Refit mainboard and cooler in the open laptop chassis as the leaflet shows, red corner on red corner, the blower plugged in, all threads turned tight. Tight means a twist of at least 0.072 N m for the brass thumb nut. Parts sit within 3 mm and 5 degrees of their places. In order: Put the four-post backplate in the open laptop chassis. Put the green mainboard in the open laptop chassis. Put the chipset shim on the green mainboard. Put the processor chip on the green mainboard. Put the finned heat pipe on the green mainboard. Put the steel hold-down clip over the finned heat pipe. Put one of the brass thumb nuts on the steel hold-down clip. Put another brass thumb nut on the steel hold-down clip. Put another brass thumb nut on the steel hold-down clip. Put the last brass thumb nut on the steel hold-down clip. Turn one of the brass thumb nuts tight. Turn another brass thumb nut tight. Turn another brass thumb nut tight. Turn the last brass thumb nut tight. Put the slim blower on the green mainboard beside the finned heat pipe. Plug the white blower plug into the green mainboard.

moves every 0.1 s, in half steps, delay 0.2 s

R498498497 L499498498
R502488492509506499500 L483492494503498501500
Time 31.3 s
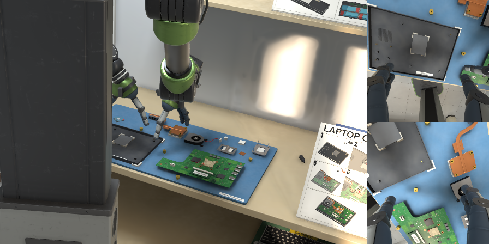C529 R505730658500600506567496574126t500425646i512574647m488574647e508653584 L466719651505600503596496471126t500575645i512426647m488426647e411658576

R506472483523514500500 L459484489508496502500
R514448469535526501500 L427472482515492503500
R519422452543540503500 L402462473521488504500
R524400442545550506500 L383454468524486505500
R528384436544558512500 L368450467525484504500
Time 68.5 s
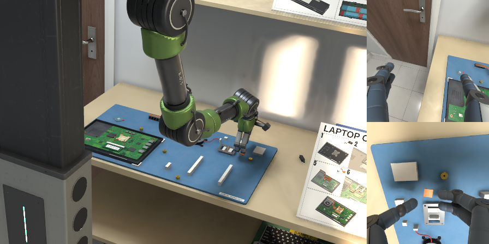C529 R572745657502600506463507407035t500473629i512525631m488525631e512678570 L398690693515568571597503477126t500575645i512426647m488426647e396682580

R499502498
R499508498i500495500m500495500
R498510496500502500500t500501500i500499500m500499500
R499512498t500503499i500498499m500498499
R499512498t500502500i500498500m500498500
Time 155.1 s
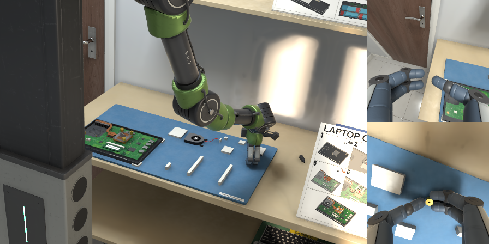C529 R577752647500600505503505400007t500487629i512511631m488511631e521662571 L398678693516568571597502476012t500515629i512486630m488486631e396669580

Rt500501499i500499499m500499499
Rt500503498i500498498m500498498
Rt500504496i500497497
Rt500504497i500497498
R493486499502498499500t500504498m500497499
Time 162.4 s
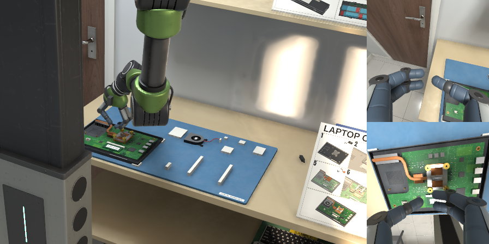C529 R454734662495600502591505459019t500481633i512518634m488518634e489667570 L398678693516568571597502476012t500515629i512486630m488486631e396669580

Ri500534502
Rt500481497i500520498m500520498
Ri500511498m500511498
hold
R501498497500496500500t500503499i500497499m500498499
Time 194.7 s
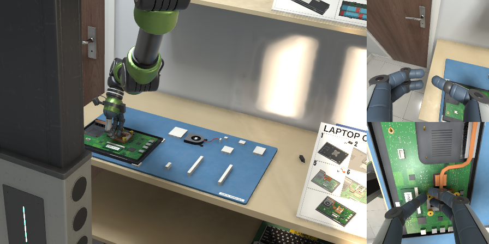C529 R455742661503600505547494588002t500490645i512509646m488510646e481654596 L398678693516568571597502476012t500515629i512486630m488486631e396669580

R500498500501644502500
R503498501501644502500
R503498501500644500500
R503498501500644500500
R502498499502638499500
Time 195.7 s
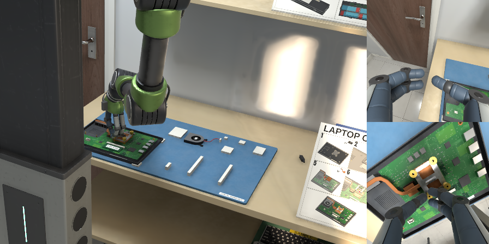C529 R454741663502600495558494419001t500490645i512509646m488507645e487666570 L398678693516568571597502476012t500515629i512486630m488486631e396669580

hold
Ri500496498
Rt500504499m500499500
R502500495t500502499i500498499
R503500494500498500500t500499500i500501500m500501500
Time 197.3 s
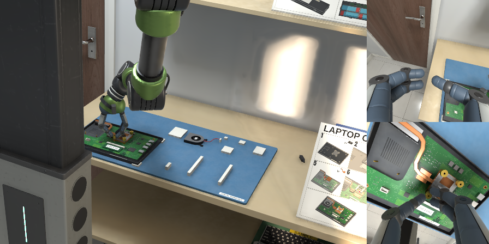C529 R455741662506600502594494535007t500487645i512513646m488510645e486662583 L398678693516568571597502476012t500515629i512486630m488486631e396669580

R502496495498354501500
R502496495498354501500
R502498495497354499500
R503498496499354498500t500499500m500501500
R503498496499354498500m500502501
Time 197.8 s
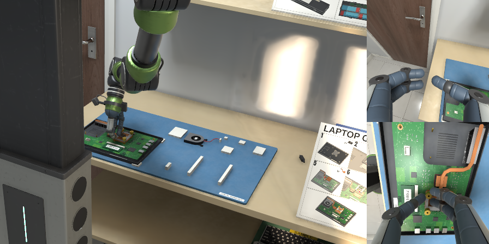C529 R455741662500600506515494599007t500487645i512513646m488510645e480653597 L398678693516568571597502476012t500515629i512486630m488486631e396669580

R503498496500354500500i500501500
R504498498500354500500m500502501
R504498498499354498500t500499501
R502498499499354498500
R502498499499354498500
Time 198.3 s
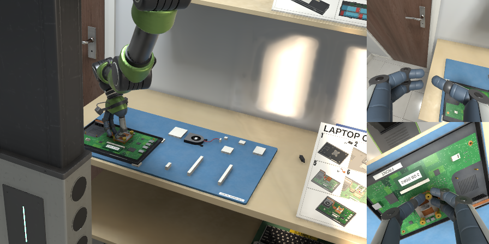C529 R455741662495600504421494561009t500486645i512513646m488512646e474653596 L398678693516568571597502476012t500515629i512486630m488486631e396669580

R502498499500354500500
R502498499502354499500
R502498499502354499500
R502498499502354499500
R502500499502354499500
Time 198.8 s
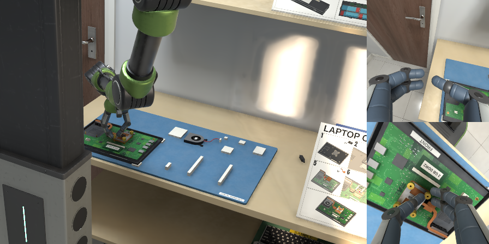C529 R455741662494600497409494460011t500485646i512513646m488513646e477661583 L398678693516568571597502476012t500515629i512486630m488486631e396669580

R500502500503358501500
R500502500503364501500
R500502500503378501500
R500502500503416501500t500500499
R501500502503456501500
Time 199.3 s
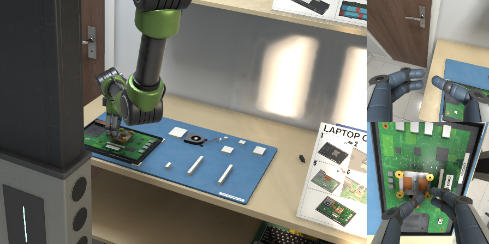C529 R455741662499600493488493401011t500485646i512513646m488513646e484666571 L398678693516568571597502476012t500515629i512486630m488486631e396669580

hold
hold
Rm500501500
hold
R501500497500502500500t500504500i500496500m500496500
R501500497500506500500
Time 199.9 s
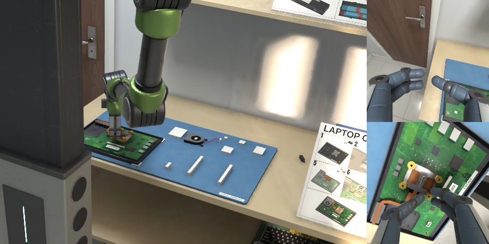C529 R455741663501600495516494401011t500485645i512513646m488513646e485667569 L398678693516568571597502476012t500515629i512486630m488486631e396669580

R501500497501510502500
R501500497501512502500t500499500i500496500m500495500
R501500497500532500500i500496500m500495500
R503500496500566500500t500500501i500501500m500499500
R504500498499600498500t500505499i500500499m500499499
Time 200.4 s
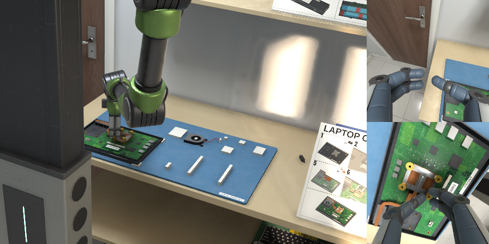C529 R455742663500600495510495401005t500487645i512509646m488509647e485667569 L398678693516568571597502476012t500515629i512486630m488486631e396669580

R504498498502626499500t500508497i500498499m500497498
R504498498502638499500i500496499
R504498495502644499500t500507497i500496499m500496498
R503498494501644497500
R503498492499644498500
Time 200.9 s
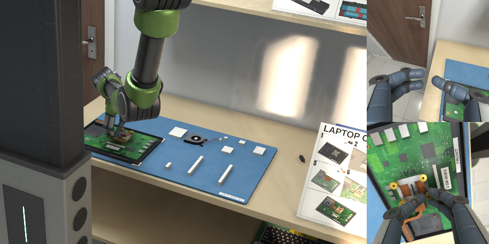C529 R455742663496600496437494422002t500489645i512508646m488508646e481665574 L398678693516569571597502476012t500515629i512486630m488486631e396669580

R501496493499644498500m500497499
R501496493499646498500
R500496491499646498500
R498496492498644501500
R498496492498644501500
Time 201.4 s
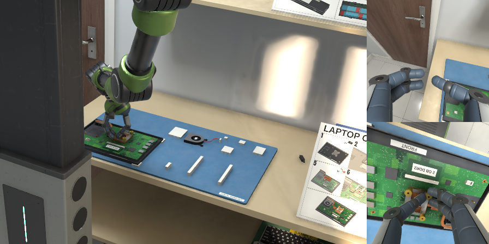C529 R456742662494600502402494517002t500489645i512508646m488507646e475658588 L398678693516568571597502476012t500515629i512486630m488486631e396669580

R496498493498644501500
R497498495498644501500
R495496496498644501500
R495496496498644501500
R496496497500644500500
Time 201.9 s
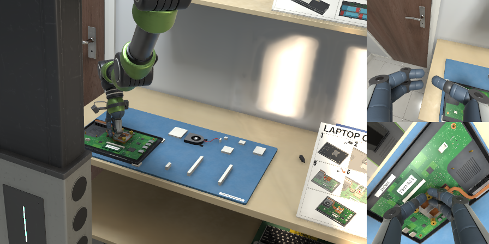C529 R455742661498600506466494594002t500489645i512508646m488508646e475651599 L398678693516568571597502476012t500515629i512486630m488486631e396669580

R496498497500644500500
R497498499499644503500
R497498499499644503500
R498498501499644503500
R498498501501644502500
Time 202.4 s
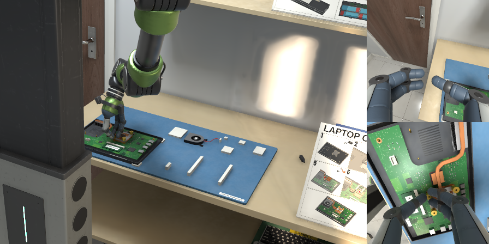C529 R454742661504600504564494576001t500489645i512508646m488508646e482655594 L398678693516568571597502476012t500515629i512486630m488486631e396669580

R501498502501646502500
R501498502501646502500
R503498501501644502500
R503498501500642500500
R503498501502634499500
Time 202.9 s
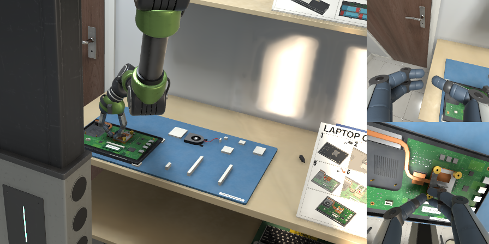C529 R454742662506600499598494481001t500489645i512508646m488508646e486663579 L397678693516568571597502476012t500515629i512486630m488486631e396669580

R502498499503624501500
R502498499503590501500
R501500497503552501500m500494498
hold
Rt500503499i500500499
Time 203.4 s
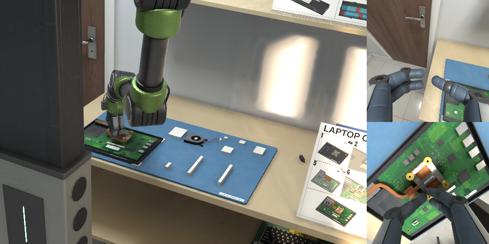C529 R455741663502600495549495413000t500490644i512506645m488509647e487666570 L398678693516568571597502476012t500515629i512486630m488486631e396669580

hold
Ri500501500
Rt500502499i500500501m500496498
Rt500501500m500499500
Rt500499500i500501500m500501500
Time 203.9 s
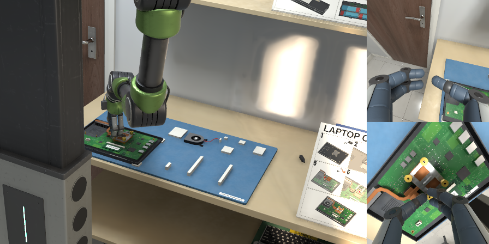C529 R455742663502600495545495411001t500490644i512507645m488509647e486667569 L398678693516568571597502476012t500515629i512486630m488486631e396669580

Rt500497500i500503500m500503500
Rt500496500i500504500m500504500
Rt500496500i500505500m500504500
Rt500498500
Ri500505501
R501496497500488500500t500501500
R500492496499460498500i500501500
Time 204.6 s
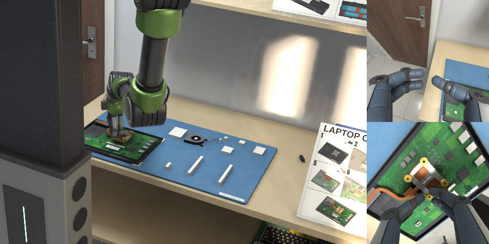C529 R455742663502600495545495411010t500485645i512511645m488514647e486667569 L398678693516568571597502476012t500515629i512486630m488486631e396669580

R500488496496432497500t500499500i500501500m500501499
R497488495495412496500t500498501i500502501
R497490495495406494500m500501500
R497494490493404490500i500502501
R497500490494416488500t500499500
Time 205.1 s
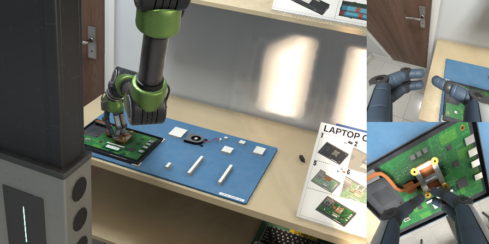C529 R454740662506600495575492434012t500485645i512514646m488515646e487666571 L398678693516568571597502476012t500515629i512486630m488486631e396669580

R499504494495444491500
R500510496
R501510497
R503510496
hold
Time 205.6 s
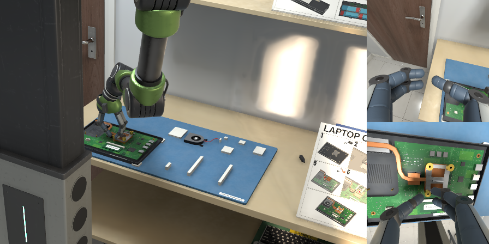C529 R454741661515599496595485474015t500484645i512515647m488516647e485664577 L397678693516568571597502476012t500515629i512486630m488486631e396669580

hold
R501500497
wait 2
Rt500504500i500495500m500494500
R500500496
Rt500504500i500495500m500494500
Rt500499500i500499500m500494500
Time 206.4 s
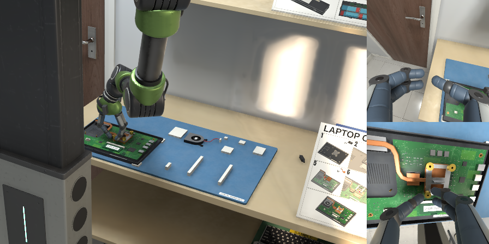C529 R454742661515599496595485474013t500484645i512514647m488515647e485664578 L398678693516568571597502476012t500515629i512486630m488486631e396669580

Rt500499500m500494500
Rt500504498i500495498m500496498
R499500498502504499500t500515494i500488495m500491495
R499500498502510499500t500516493i500486494m500491494
R499498498500526500500t500511496i500489496m500495498
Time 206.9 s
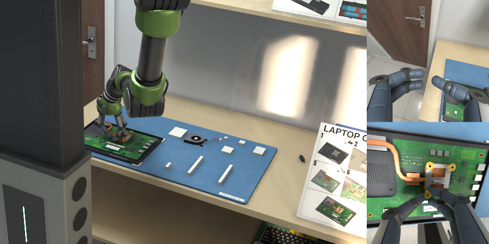C529 R454742661515599496595485474006t500486645i512512647m488506647e485664577 L398678693516568571597502476012t500515629i512486630m488486631e396669580

R502498499500544500500t500509496i500488495
R500498500500556500500
R500498500500562500500t500510496i500486495m500498499
R499498498500562500500t500513494i500484493m500496497
R501498497502564499500t500515493i500482492m500494497
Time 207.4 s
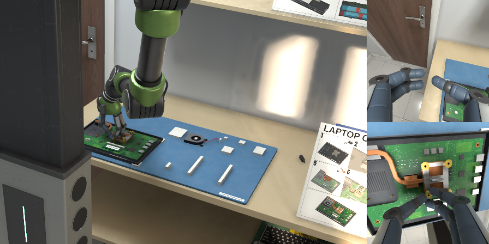C529 R454742661514599493588484455000t500490644i512512647m488500644e485664576 L397678693516568571597502476012t500515629i512486630m488486631e396669580

R500500500502564499500t500518491i500480491m500493496
R500500500502560499500t500520490i500479490m500492496
R502498499500542500500t500522488i500477489m500491495
Rt500521488i500477488
hold
